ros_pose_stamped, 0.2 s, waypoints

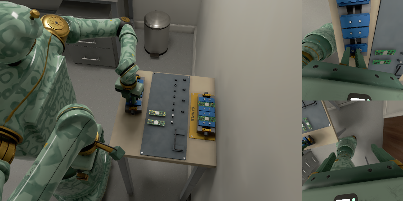R 348 -212 1155, 0 0 -100, 0 -100 0, 110. L 366 160 904, 1 0 -100, 97 -23 0, 17. Base. Camera 525 -419 1804, -6 55 -83, 99 13 1
right_pose: {position: {x: 0.3480, y: -0.2121, z: 1.1548}, orientation: {x: -1.000, y: 0.000, z: 0.000, w: 0.000}}
right_gripper: {position: 0.1100}
left_pose: {position: {x: 0.3660, y: 0.1599, z: 0.9044}, orientation: {x: 0.784, y: 0.620, z: 0.003, w: 0.001}}
left_gripper: {position: 0.0170}
base: {forward: 0.0000, left: 0.0000, turn_left: 0.000}

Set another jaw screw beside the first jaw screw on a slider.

right_pose: {position: {x: 0.3480, y: -0.2122, z: 1.1548}, orientation: {x: -1.000, y: 0.000, z: 0.000, w: 0.000}}
left_pose: {position: {x: 0.3654, y: 0.1596, z: 0.9050}, orientation: {x: 0.790, y: 0.613, z: 0.003, w: 0.000}}
left_gripper: {position: 0.0217}
